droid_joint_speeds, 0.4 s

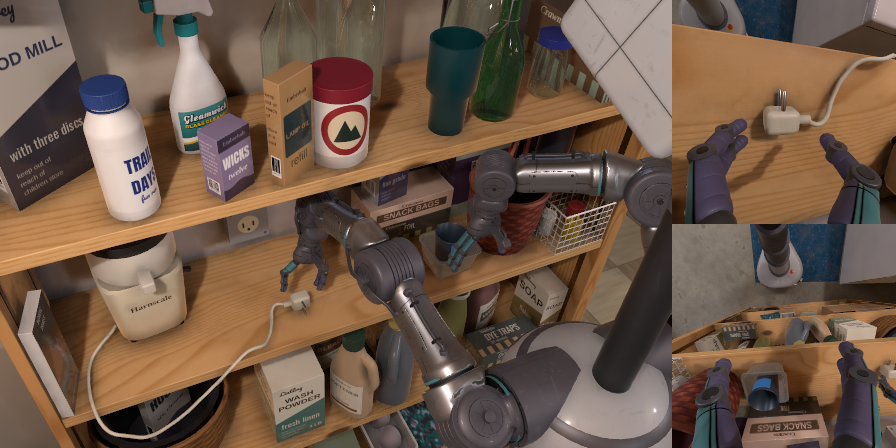R joints 155 -2 52 84 -18 -79 -37, 275 18 184, 0 0 -100, 0 100 0, 83, tips 0 -50 96, 8 49 97, -8 49 97. L joints 118 5 -6 45 -12 -78 -95, 444 279 53, -10 25 -96, 2 97 25, 59, tips 0 35 96, 8 -35 97, -8 -35 97. Torso joints 506. Camera -321 538 927, 69 -30 -67, -39 -92 0

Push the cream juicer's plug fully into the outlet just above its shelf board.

[0.00, 0.00, 0.00, 0.00, 0.00, 0.00, 0.00, 0.00, 0.000, 0.000, 0.000, 0.000, 0.000, 0.000, 0.000, 0.000, 0.000, -0.04, 0.03, -0.01, 0.14, -0.01, 0.18, 0.03, 0.43, 0.000, -0.002, -0.001, 0.000, 0.015, 0.000, 0.000, 0.016, 0.001, 0.000]
